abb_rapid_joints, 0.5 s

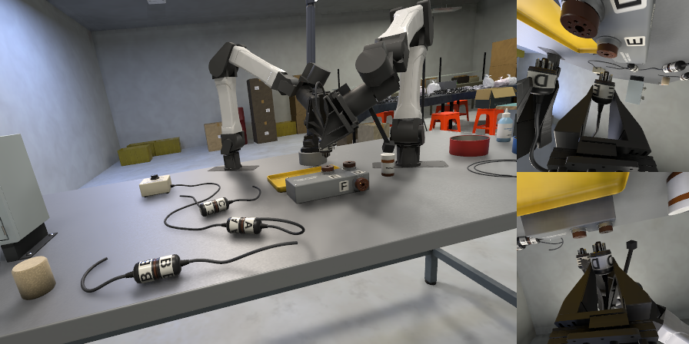R joints 82 1 124 -1 132 24, 217 96 125, 74 52 -42, -58 82 -1, 31. L joints 18 -12 129 31 35 -52, 303 95 124, 4 -87 -48, 100 4 1, 31. Camera 977 197 250, -89 -38 -26, -36 92 -12
T_ROB_R: MoveAbsJ [81.9,1.0,123.9,-0.9,131.6,23.7], vmax, fine, tool0;
T_ROB_R: g_MoveTo 30.6;
T_ROB_L: MoveAbsJ [18.2,-12.5,128.9,31.0,35.2,-52.3], vmax, fine, tool0;
T_ROB_L: g_MoveTo 30.7;

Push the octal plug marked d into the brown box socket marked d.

T_ROB_R: g_MoveTo 20.6;
T_ROB_L: MoveAbsJ [18.5,-12.5,132.1,27.3,35.3,-51.8], vmax, fine, tool0;
T_ROB_L: g_MoveTo 20.7;
